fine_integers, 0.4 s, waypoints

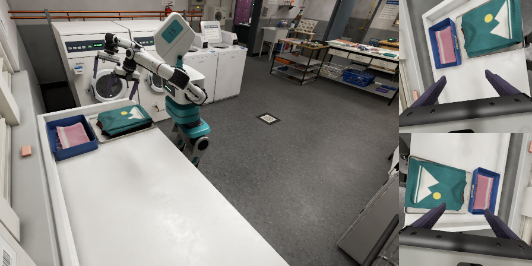R 500 -231 1194, 35 19 -92, 93 5 37, 120. L 483 73 1194, 37 -16 -91, -93 -5 -37, 120. Base. Camera 693 1244 1731, -46 -68 -57, -85 52 6
49970,-23094,119354,19915,21812,5815,12030,48271,7339,119376,-20878,20562,-5746,12038,0,0,0

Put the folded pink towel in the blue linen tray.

done
